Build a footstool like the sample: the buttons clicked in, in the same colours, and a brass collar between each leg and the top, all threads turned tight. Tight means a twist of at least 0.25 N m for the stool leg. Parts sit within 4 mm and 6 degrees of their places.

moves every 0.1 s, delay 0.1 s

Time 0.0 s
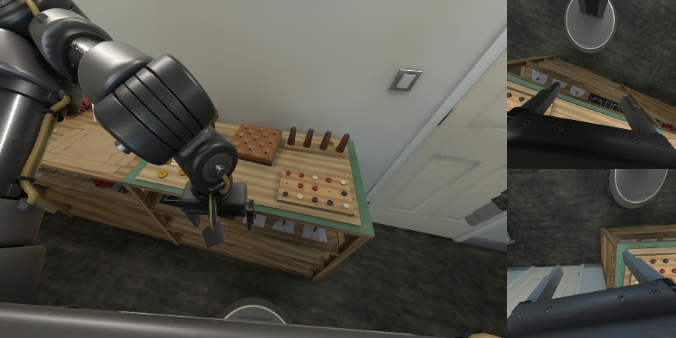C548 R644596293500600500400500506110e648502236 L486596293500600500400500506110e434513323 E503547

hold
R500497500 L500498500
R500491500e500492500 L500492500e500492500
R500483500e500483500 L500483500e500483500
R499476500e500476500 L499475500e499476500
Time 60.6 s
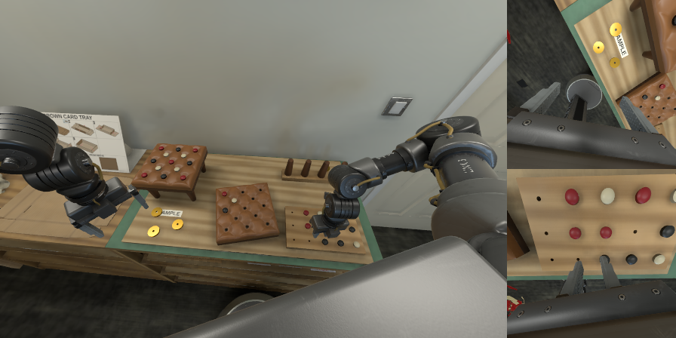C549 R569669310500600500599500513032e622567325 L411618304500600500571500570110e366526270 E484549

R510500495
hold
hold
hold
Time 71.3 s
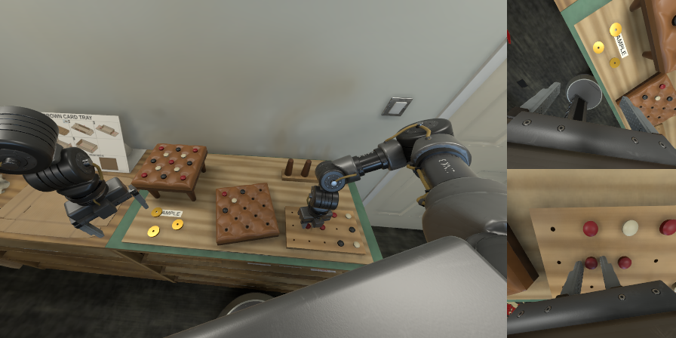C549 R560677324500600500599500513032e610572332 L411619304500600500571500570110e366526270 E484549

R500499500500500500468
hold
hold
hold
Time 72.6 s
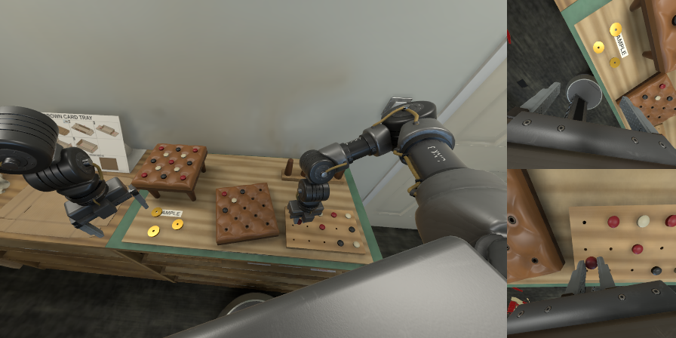C549 R543664323500600500599500513022e593565341 L411619304500600500571500570110e366526270 E484549

R445494496
R445494495
R446493495
R445493496
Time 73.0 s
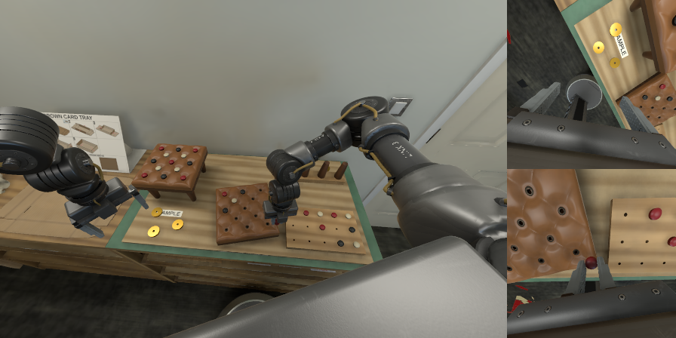C549 R520661321500600500599500513022e569565345 L411619304500600500571500570110e366526270 E484549

R445494496e445497499
R444494496e445496496
R446493496e448496493
R445493496e451495491
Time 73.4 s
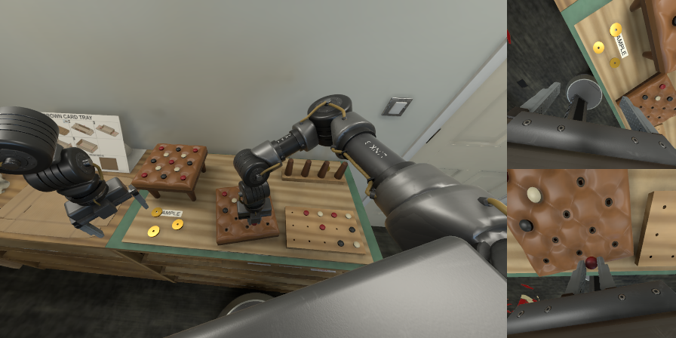C549 R498659320501600500599499513022e547563343 L411619304500600500571500570110e366526270 E484549

R447494496
R453500496
R461506497
R475514498
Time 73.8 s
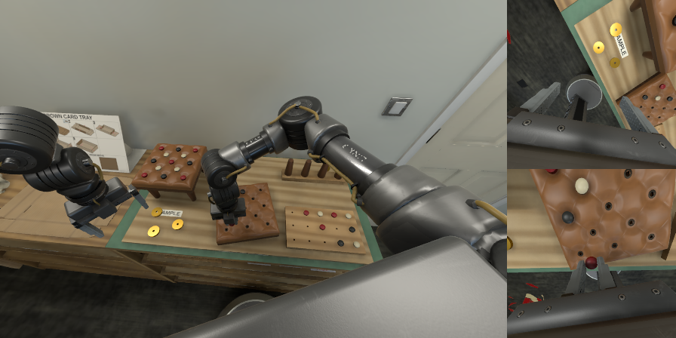C549 R479658319501600500599499513022e530563339 L412619304500600500571500570110e367526270 E484549

R489518499
R498514500
R501507500
hold
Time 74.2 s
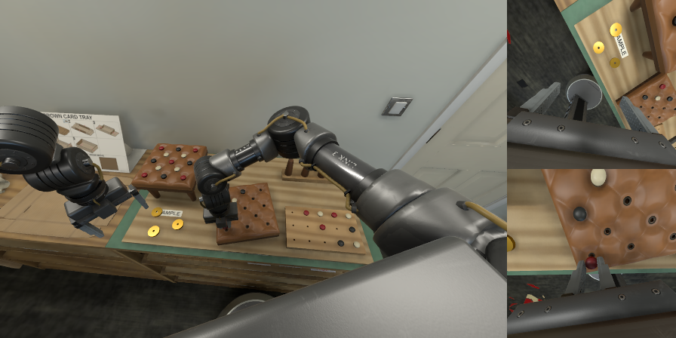C549 R476664318500600500599500513022e527568336 L411619304500600500571500570110e366526270 E484549

hold
R500500500
hold
hold
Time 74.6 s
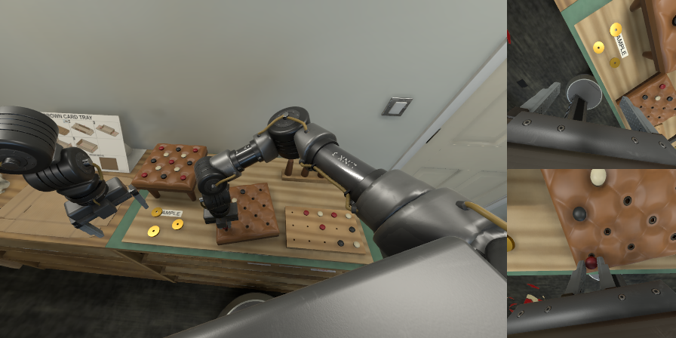C549 R476664318500600500599500513022e527568337 L412619304500600500571500570110e366526270 E484549

hold
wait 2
R500502500
R500504500
R500506500
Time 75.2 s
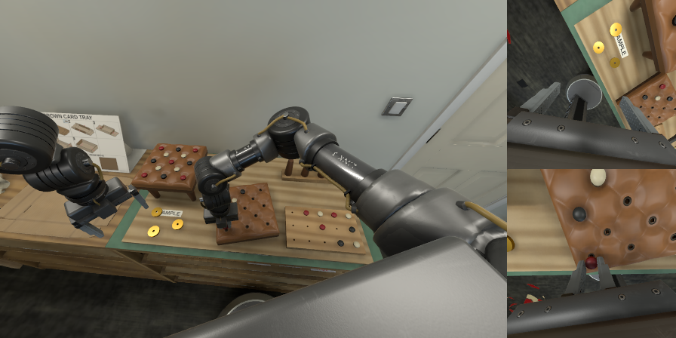C549 R476664318500600500599500513022e527568337 L411619304500600500571500570110e366526270 E484549

R500506500
R500506499
R500505499
R500505500
